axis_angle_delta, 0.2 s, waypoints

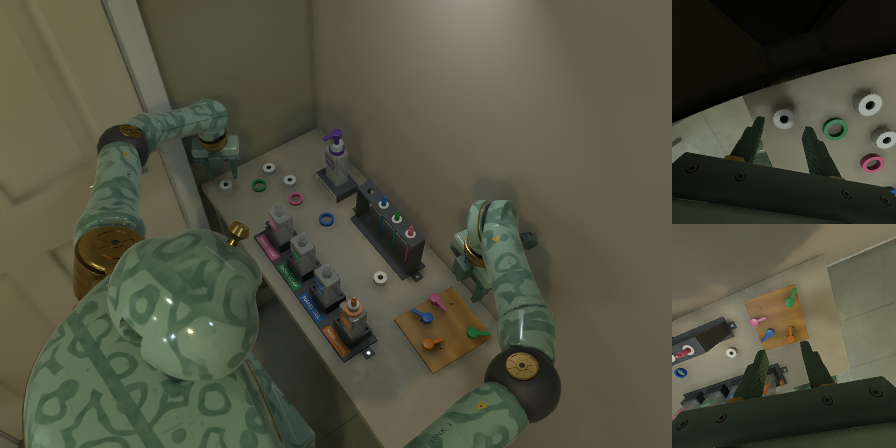R 557 -57 1052, 1 0 -100, -25 -97 -1, 43. L 413 623 875, 1 -1 -100, 81 -58 1, 50. Base. Camera 20 -302 2025, 37 44 -82, 76 -65 -1

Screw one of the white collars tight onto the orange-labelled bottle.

right position: 0.0 0.0 0.0; rotation: 0.25 0.46 0.85 0.3
left position: -0.1 -0.2 -4.0; rotation: -0.83 -0.09 -0.55 0.4
base: 0.0 -0.1 0.0
